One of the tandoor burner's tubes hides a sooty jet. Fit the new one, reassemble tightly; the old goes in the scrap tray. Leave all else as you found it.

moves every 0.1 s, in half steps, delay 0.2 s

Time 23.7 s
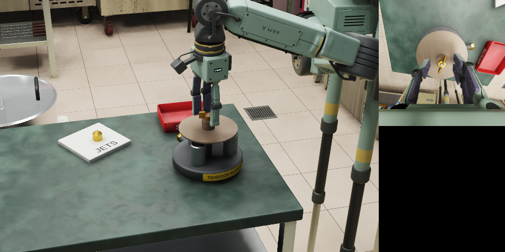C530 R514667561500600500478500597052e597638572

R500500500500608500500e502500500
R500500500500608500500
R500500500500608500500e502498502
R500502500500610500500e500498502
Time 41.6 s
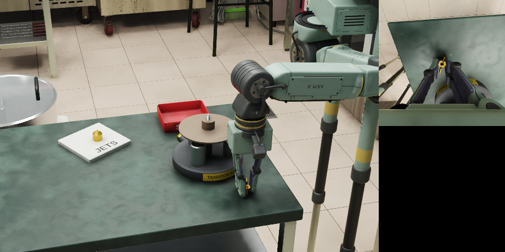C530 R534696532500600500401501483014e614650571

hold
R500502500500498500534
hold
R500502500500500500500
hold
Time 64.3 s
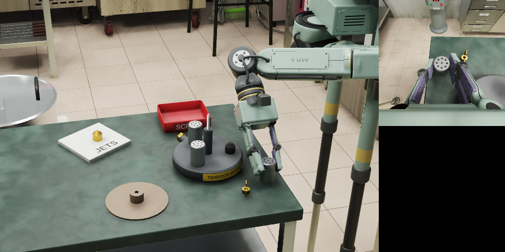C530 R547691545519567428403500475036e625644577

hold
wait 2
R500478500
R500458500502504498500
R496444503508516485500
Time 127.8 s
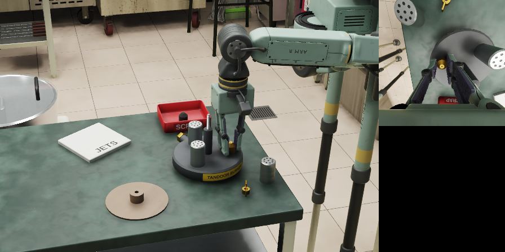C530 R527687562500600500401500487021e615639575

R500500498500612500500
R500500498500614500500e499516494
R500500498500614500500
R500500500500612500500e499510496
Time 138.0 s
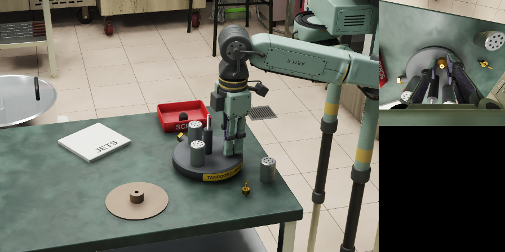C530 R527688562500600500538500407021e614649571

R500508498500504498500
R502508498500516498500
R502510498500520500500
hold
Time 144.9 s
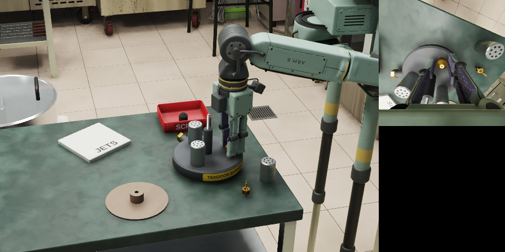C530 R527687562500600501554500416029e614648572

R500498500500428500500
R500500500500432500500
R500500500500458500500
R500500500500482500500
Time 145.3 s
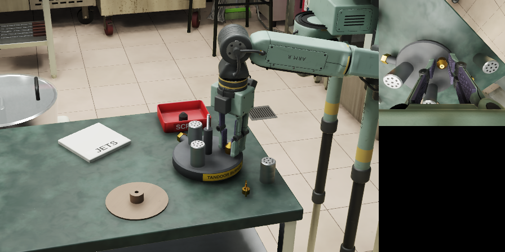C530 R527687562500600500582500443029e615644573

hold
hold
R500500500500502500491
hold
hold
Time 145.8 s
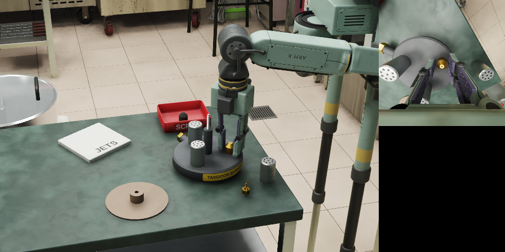C530 R527687562500600501589500454029e615642574

hold
hold
hold
R500500500500522500500
R500500500500546500500
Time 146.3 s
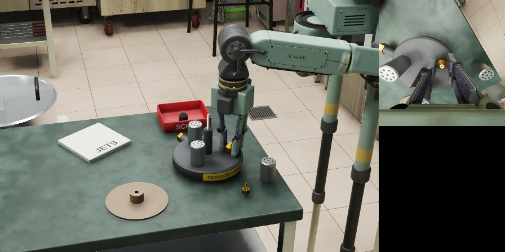C530 R527687562500600501589500454022e615643574

R500500500500558500500
R500500500500556500500
R500500500500534500497
hold
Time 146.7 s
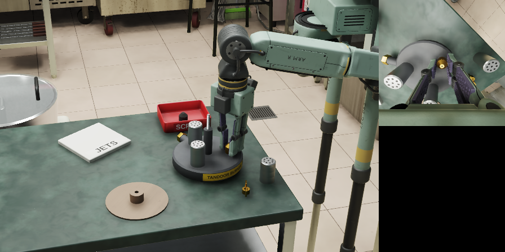C530 R527687562500600500573500432022e615645573

hold
hold
hold
R500500500500500500490
R500500500500500500490
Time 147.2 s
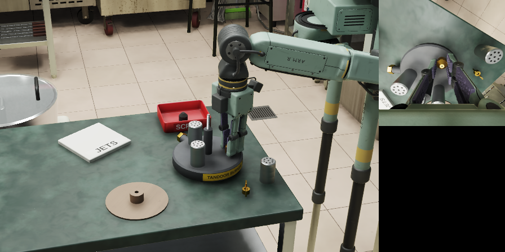C530 R527687562500600500562500422022e614647572

R500500500500500500490
hold
R500502500
R500504500
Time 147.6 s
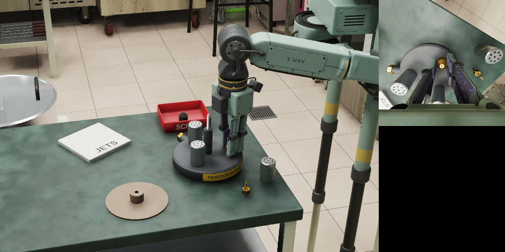C530 R527687562500600500562500422021e614647572

R500508500500506500500
R500508500500518500500
R500510500500520500500
R500510500500512500500
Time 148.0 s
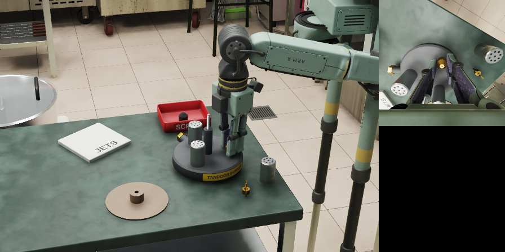C530 R527687562500600500560500420021e614647572

hold
hold
R500504500500502500510
R500500500500502500508
hold
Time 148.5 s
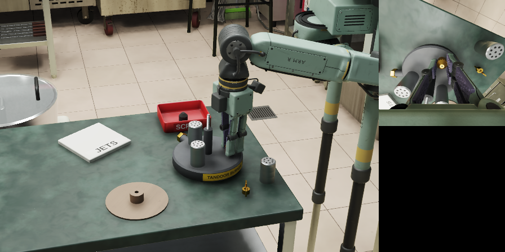C530 R527687562500600500555500416021e614648572

hold
hold
hold
hold
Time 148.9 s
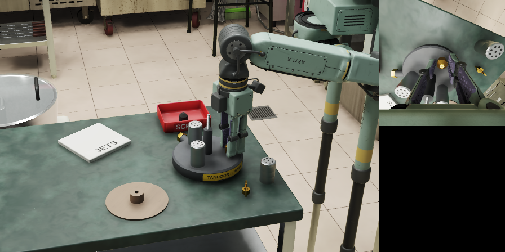C530 R527687562500600500554500416029e614648572

hold
R500500500500472500500e501484506
R500500500500444500500
R500498500500430500500
R500498500500434500500
R500500500500458500500
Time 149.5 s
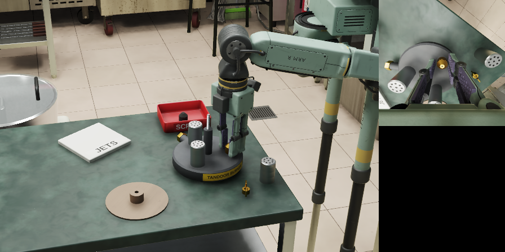C530 R527687562500600500573500432029e615645573

hold
R500500500500498500500
hold
R500500500500500500491
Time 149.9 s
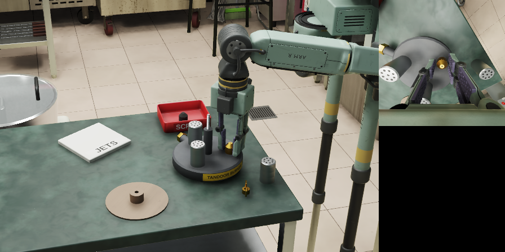C530 R527687562500600500588500453029e615643574

hold
hold
hold
hold
hold
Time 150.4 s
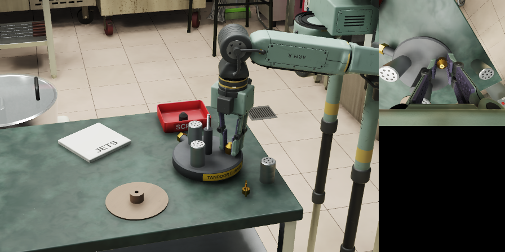C530 R527687562500600500588500453022e615643574

R500500500500524500500
R500500500500546500500
R500500500500558500500
R500500500500554500497
R500502500500534500500
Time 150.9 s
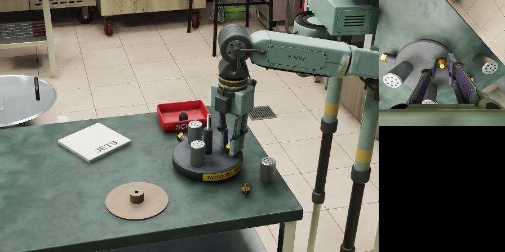C530 R527687562500600500576500435022e615644573

hold
hold
hold
hold
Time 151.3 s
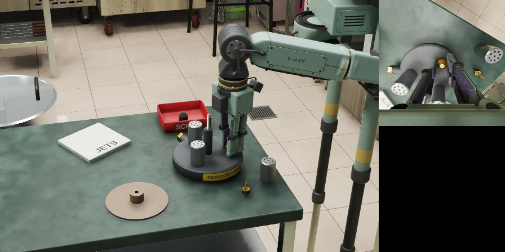C530 R527687562500600500562500421022e614647572

hold
R500500500502500500490
R500500500502500500490
R500500500500500500490
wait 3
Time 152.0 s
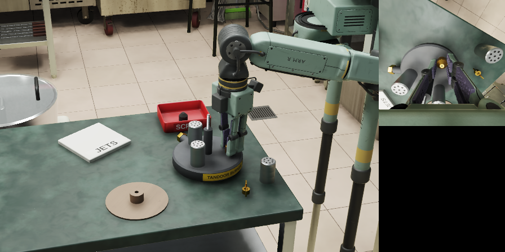C530 R527687561500600500561500421021e614647572

R500502500
R500506500
R500508500500506500500
R500508500500516500500
R500510500500520500500
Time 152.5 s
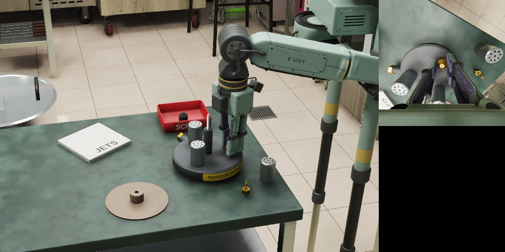C530 R527687562500600500561500421021e614647572

hold
hold
hold
R500508500500512498500
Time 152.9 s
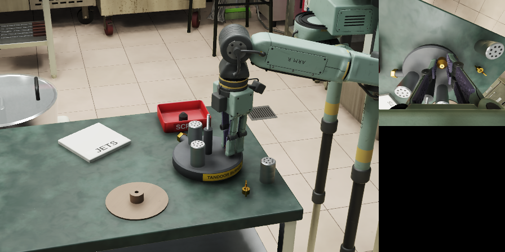C530 R527687562499600500554500416021e614648572

R500508500500522498500
R500508500500526500500e500504498
R500508500500524500500
R500508500500518500500
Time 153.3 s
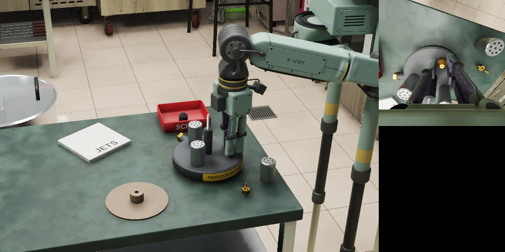C530 R527687562500600500546500411021e614648572

hold
hold
R498504500500502500527
R498500500
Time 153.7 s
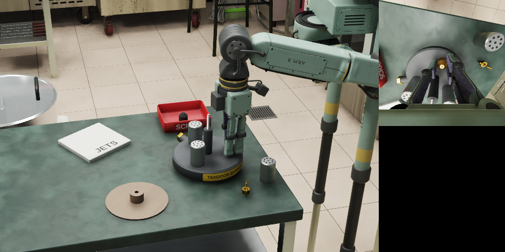C530 R527687562500600500538500408021e614649571

hold
hold
hold
hold
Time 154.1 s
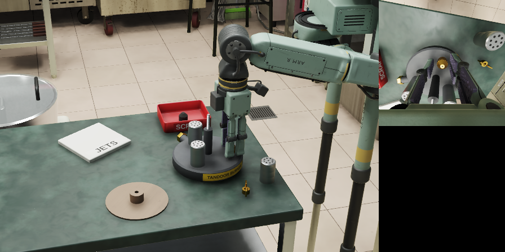C530 R527687562500600500537500407041e614649571

hold
hold
R500480500
R500460498500498500500
R502456498498482498500
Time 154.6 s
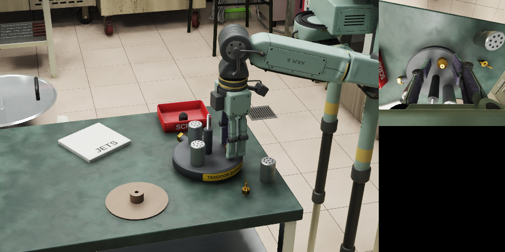C530 R527687562500600500537500407048e614649571

R504464497494462499500
R507474493488434500500
R513482490482410500500
R517490488480398505500e514468518
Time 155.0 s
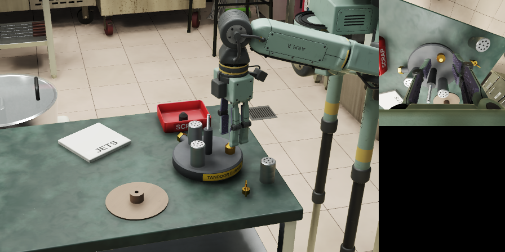C530 R527679561501600497554497416048e613643573

R518496486479398509500e513496506
R516500486479398511500e510502503
R516500486478396515500e508500503
R515500488476398519500e511498505
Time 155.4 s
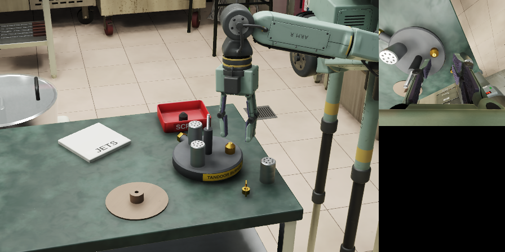C530 R531677558504599484596492475048e616637576

R515502488475398521500e508500503
R515502488473398526500e506504501
R515502488473402528500e506500503
R515500488474402532500e506502501
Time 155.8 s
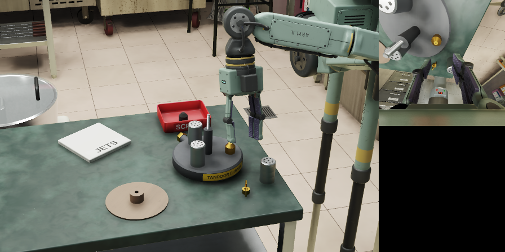C530 R534677556507595470588508547048e618637577

R515500488472402534500e506496503
R513502488471406538500e508500503
R515502488469406542500e506508499
R515502488469408544500
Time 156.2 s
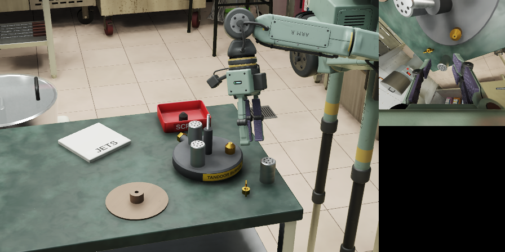C530 R537677553511590458532537587048e619637577

R515500488468410547500
R515500488466410551500
R515502488467412555500
R517502488465416557500e508510499
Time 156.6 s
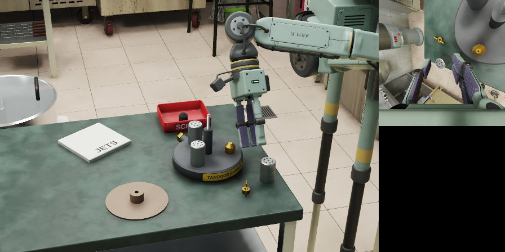C530 R540677551514583446460555574048e621637578

R517502488464418561500
R518502486464420563500e511502505
R518502486466426561500e511498505
R518500486471438554500e508502503
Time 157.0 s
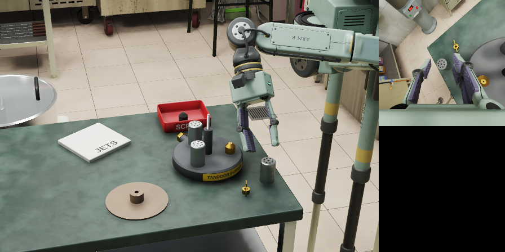C530 R543678548516574435409537520048e623639578

R515500488477452543500e509498505
R509502493485472526500e507494505
hold
hold
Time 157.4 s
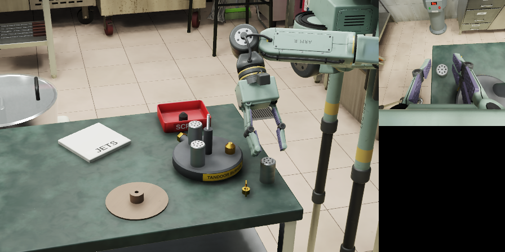C530 R547678545519567428403502477048e625639579

hold
R500520502
R500540502
R500548500
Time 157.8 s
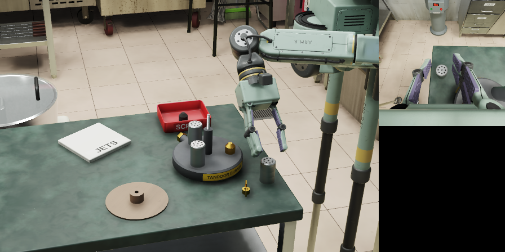C530 R547678545519566428403500475048e625638579

R500544500
R500536500
R498526500
R498514500
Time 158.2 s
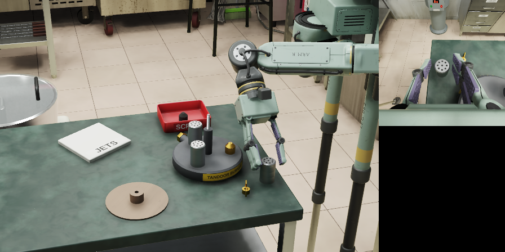C530 R547688545519566428403500475048e625642578

hold
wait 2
R502500500500500500460
R502500500500500500460
R500500500500500500460
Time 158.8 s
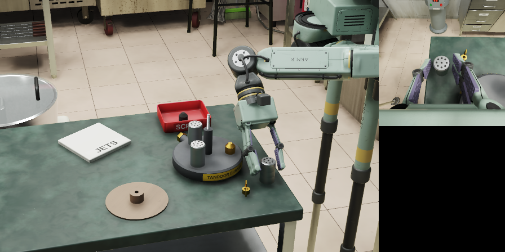C530 R547690545519567428403500475048e624643577

R500500500500500500460
R500500500500500500463
hold
hold
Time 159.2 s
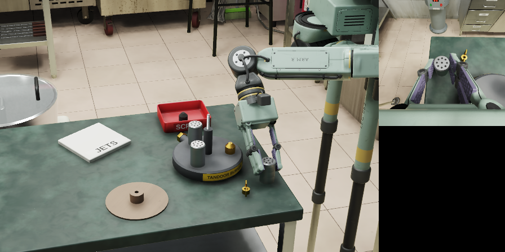C530 R547690545519566428403500475032e625643577

hold
hold
hold
hold
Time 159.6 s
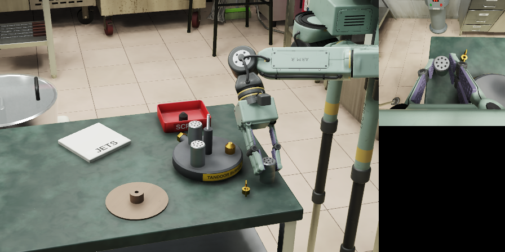C530 R547690545519567428403500475032e625643577

hold
R498478502502502500500
R493456507502506502500
R475438521502516502500
R455436538502528500500
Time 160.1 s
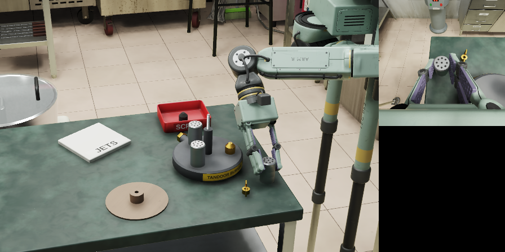C530 R547689545518567428403501476032e625643577

R442440548502536500500
R438446552500538500500
R437452555498538500500
R440462550496532501500e472502488
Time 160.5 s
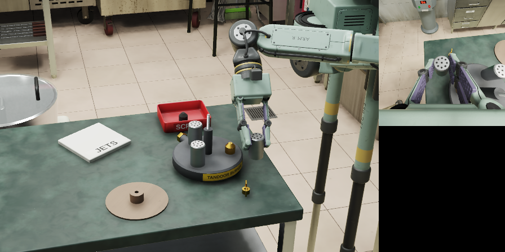C530 R539677552505568427400500493032e624638579

R458490534498524500500e480518484
R484520514498512500500
R498522502
hold
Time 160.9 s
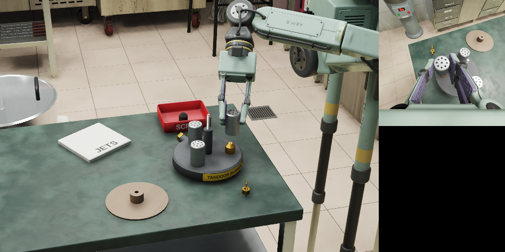C530 R527670562489567427401500516032e619638577

R500502500
hold
R500502500
R500516500
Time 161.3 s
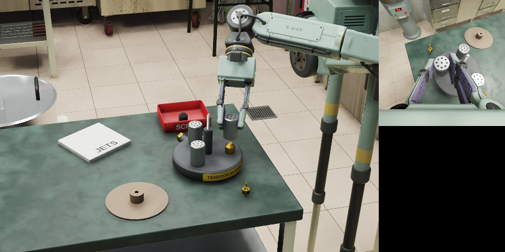C530 R527672562487567427402500518032e619640576

R500530500
R500536498
R500534500
R500528500
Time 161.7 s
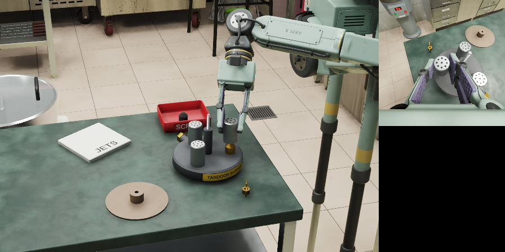C530 R527676562487567427402500518032e619641576

R500522502
R500512500
hold
R500500500
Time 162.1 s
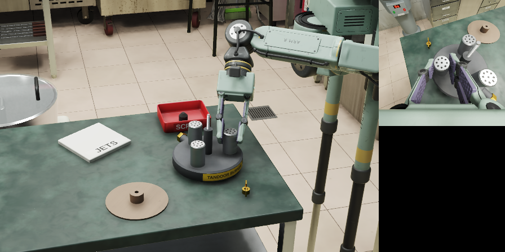C530 R527682562487567427402500518032e619643575

hold
R500500500500500500516
hold
hold
hold
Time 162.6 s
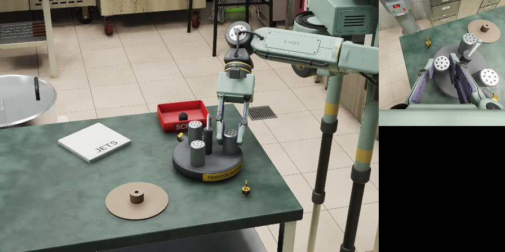C530 R527683562487567426402500518032e619643575

hold
hold
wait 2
R500480500
R500458500
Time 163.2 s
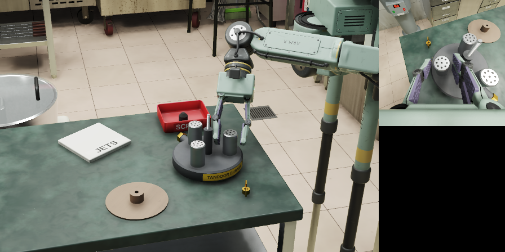C530 R527683562487567427402500518048e619643575

R500436500
R500424498502498500500
R491410493
R478408483500498500500e467478498
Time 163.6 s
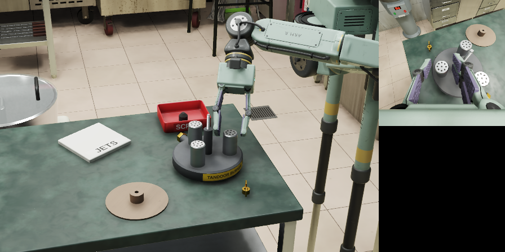C530 R527675562487567427402500518048e619641576

R451440464500496500500
R427482447502496500500
R415516438500496500500
R413536437500496500500
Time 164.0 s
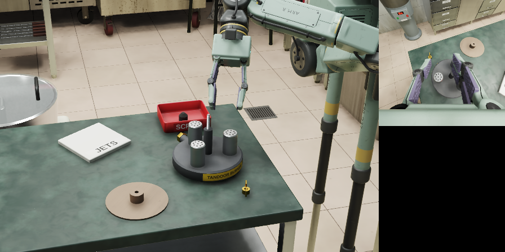C530 R520657557489568428401500515048e609635575

R415548438
R418554442500498502500
R420556442500498502500e425542482
R420556442500498500500e423548484
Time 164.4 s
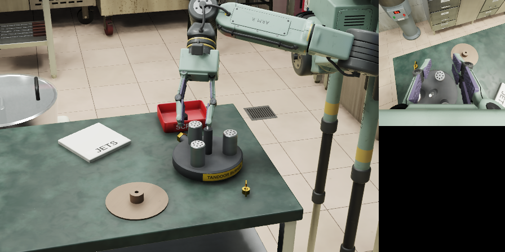C530 R504663546491569428401501513048e597636573

R420558442498498500500
R422556444498498500500
R429550451
R442540461500500502500
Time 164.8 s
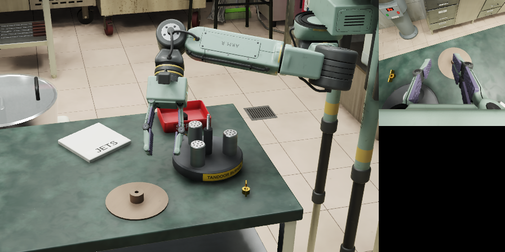C530 R487674534493570428401501510048e581644570

R469524478498500502500
hold
R498504500
hold
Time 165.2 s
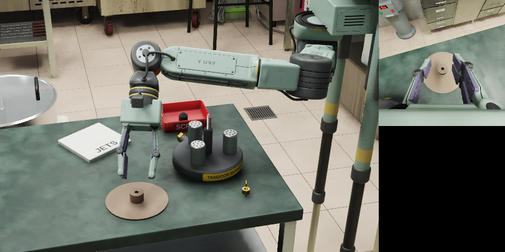C530 R476682526494570429400500509048e570649571

hold
hold
R500528498
R500552498
